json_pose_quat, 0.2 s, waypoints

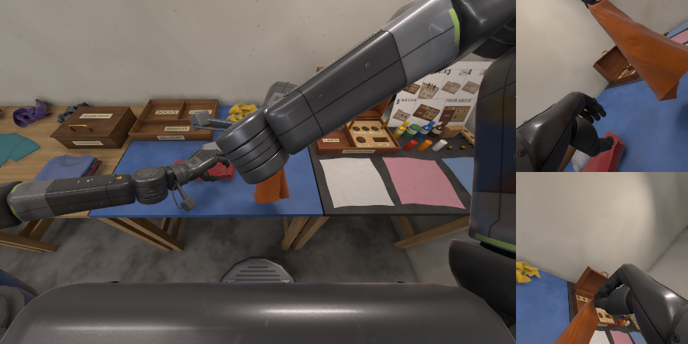R 401 -53 372, 55 -22 -81, 75 -30 59, 0, tips 14 38 126, 21 50 126, 5 53 127, -12 47 122, -28 48 110. L 405 128 147, 36 -30 -88, -67 57 -47, 39, tips 15 -19 125, 21 -74 126, 4 -74 126, -13 -74 121, -27 -77 109. Base. Head 0 54. Camera 61 2 624, 58 0 -82, 0 -100 0
{"right": {"position": [0.401, -0.053, 0.372], "rotation": [0.259, 0.786, 0.534, 0.172], "gripper": 0.000, "thumb": [0.014, 0.038, 0.126], "index": [0.021, 0.050, 0.126], "middle": [0.005, 0.053, 0.127], "ring": [-0.012, 0.047, 0.122], "little": [-0.028, 0.048, 0.110]}, "left": {"position": [0.405, 0.128, 0.147], "rotation": [0.103, -0.409, 0.880, -0.219], "gripper": 0.039, "thumb": [0.015, -0.019, 0.125], "index": [0.021, -0.074, 0.126], "middle": [0.004, -0.074, 0.126], "ring": [-0.013, -0.074, 0.121], "little": [-0.027, -0.077, 0.109]}, "base": [0.000, 0.000, 0.000], "head": [0.000, 0.951]}

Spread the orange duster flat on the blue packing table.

{"right": {"position": [0.405, -0.053, 0.370], "rotation": [0.257, 0.789, 0.531, 0.173], "thumb": [0.017, 0.064, 0.115], "index": [0.020, 0.037, 0.120], "middle": [0.004, 0.044, 0.122], "ring": [-0.012, 0.048, 0.122]}, "left": {"position": [0.409, 0.128, 0.145], "rotation": [0.105, -0.408, 0.879, -0.225], "gripper": 0.040, "thumb": [0.015, -0.020, 0.125], "index": [0.021, -0.073, 0.126], "middle": [0.004, -0.074, 0.125], "little": [-0.028, -0.076, 0.109]}, "base": [0.002, 0.000, 0.000], "head": [0.004, 0.942]}
